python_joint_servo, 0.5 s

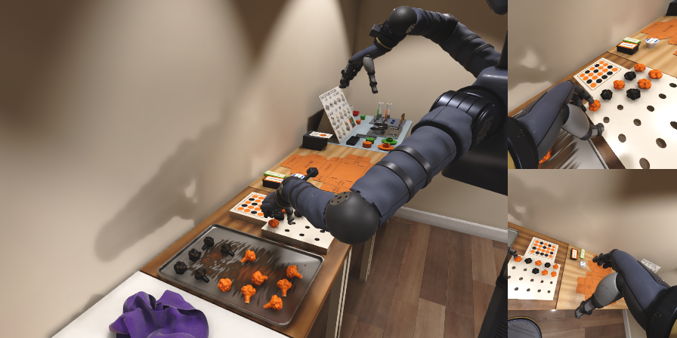R joints 120 15 -84 108 85 -96 93, 439 35 476, 0 0 -100, 100 0 0, 96, tips 15 -12 123, 21 106 124, 4 106 125, -13 107 122, -28 104 102. L joints 9 67 -35 108 51 -31 44, 487 304 86, 5 -38 -93, -100 -2 -5, 31, tips 15 -15 124, 15 -78 125, 6 -44 74, -10 -41 65, -22 -40 59. Torso joints 839. Base. Camera -187 1017 673, 69 -61 -40, -66 -75 1
right.servo_j([2.096, 0.259, -1.469, 1.887, 1.484, -1.673, 1.618])
right.gripper.move(0.096)
right.move_thumb(0.015, -0.012, 0.123)
right.move_index(0.021, 0.106, 0.124)
right.move_middle(0.004, 0.106, 0.125)
right.move_ring(-0.013, 0.107, 0.122)
right.move_little(-0.028, 0.104, 0.102)
left.servo_j([0.159, 1.173, -0.609, 1.880, 0.892, -0.538, 0.776])
left.gripper.move(0.031)
left.move_thumb(0.015, -0.015, 0.124)
left.move_index(0.015, -0.078, 0.125)
left.move_middle(0.006, -0.044, 0.074)
left.move_ring(-0.010, -0.041, 0.065)
left.move_little(-0.022, -0.040, 0.059)
torso.move(0.839)
base.move(0.000, 0.000, 0.000)

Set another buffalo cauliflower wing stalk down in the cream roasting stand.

right.servo_j([2.099, 0.258, -1.467, 1.887, 1.485, -1.675, 1.619])
left.servo_j([-0.506, 1.136, -0.001, 1.975, 0.225, -0.622, 1.646])
left.gripper.move(0.030)
left.move_thumb(0.015, -0.016, 0.124)
left.move_ring(-0.010, -0.041, 0.066)
left.move_little(-0.021, -0.039, 0.060)
torso.move(0.838)
